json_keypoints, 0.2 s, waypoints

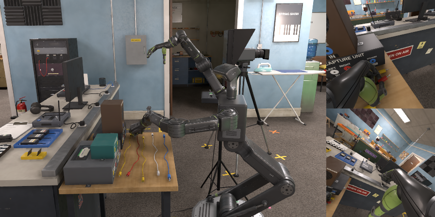R 519 -67 1343, 34 0 -94, 94 0 34, 96, tips 15 -12 123, 21 106 124, 4 106 125, -13 107 122, -28 104 102. L 631 74 851, 11 -49 -87, -98 -22 0, 0, tips 21 -36 106, 18 -57 108, 6 -45 62, -10 -43 56, -22 -42 50. Base. Camera 111 1772 1516, 19 -95 -26, -98 -19 -1
{"right": {"points": [477.9, -67.0, 1455.9, 464.5, -67.2, 1323.3, 573.5, -66.6, 1363.0], "thumb": [15.0, -12.0, 123.1], "index": [21.1, 105.7, 124.2], "middle": [4.0, 106.3, 125.3], "ring": [-12.5, 106.7, 121.6], "little": [-28.1, 104.4, 102.2]}, "left": {"points": [617.8, 132.3, 955.2, 621.5, 71.5, 851.3, 641.0, 75.9, 851.4], "thumb": [20.6, -36.2, 105.5], "index": [18.4, -57.3, 107.6], "middle": [6.3, -44.8, 62.4], "ring": [-10.3, -43.3, 55.9], "little": [-22.1, -42.3, 50.3]}, "base": [0.0, 0.0, 0.000]}

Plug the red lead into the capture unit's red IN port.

{"right": {"points": [477.7, -67.1, 1456.0, 464.4, -67.1, 1323.4, 573.3, -66.6, 1363.2], "thumb": [14.9, -12.0, 123.1]}, "left": {"points": [617.6, 132.4, 946.9, 621.5, 71.5, 843.1, 641.1, 75.9, 843.2], "thumb": [20.7, -48.3, 98.6], "index": [21.4, -45.2, 99.7], "middle": [6.2, -44.8, 62.4], "ring": [-10.4, -43.4, 56.0], "little": [-21.6, -42.1, 50.7]}, "base": [0.0, 0.1, 0.000]}
